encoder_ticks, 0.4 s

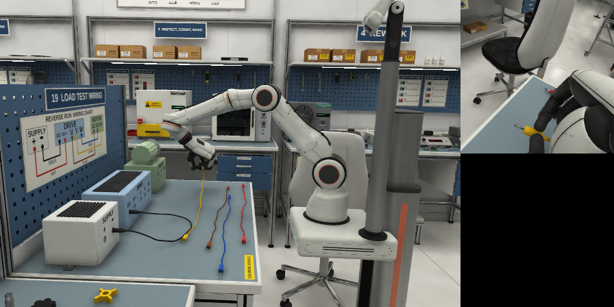R joints 14 37 75 -72 118 125, 572 -297 80, 7 -35 -93, -98 -22 1, 0, tips 25 54 153, 26 79 155, 9 64 88, -14 61 79, -31 59 72. Torso joints 444. Base. Camera 357 1267 467, 6 -98 -19, -100 -6 2
2211,2469,2902,1225,3396,3467,0,25,54,153,26,79,155,9,64,88,-14,61,79,-31,59,72,444,0,0,2048

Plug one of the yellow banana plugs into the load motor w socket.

2196,2412,2992,1240,3225,3437,0,28,77,142,31,58,143,9,64,89,-14,61,79,-30,59,72,444,0,0,2048
